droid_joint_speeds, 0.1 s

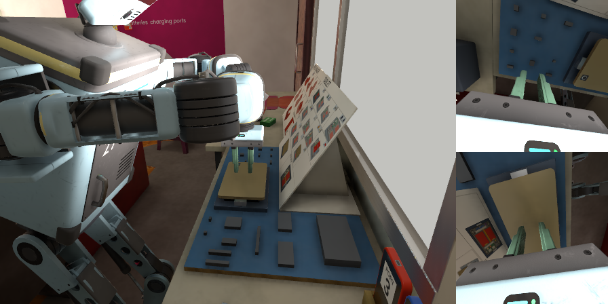R joints 118 0 -99 93 -86 81 2, 406 80 84, 0 0 -100, -100 0 0, 28. L joints 101 73 -79 131 -94 91 -122, 370 317 97, 1 0 -100, 0 -100 0, 24. Torso joints 435. Base. Camera 491 -656 460, -16 90 -40, 99 15 -4

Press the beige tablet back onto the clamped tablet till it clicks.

[0.20, 0.75, 0.09, 0.85, 0.07, 0.10, 0.09, 0.38, -0.01, 0.02, 0.00, 0.01, 0.00, -0.01, -0.01, 0.78, 0.000, 0.000, 0.000, 0.00]
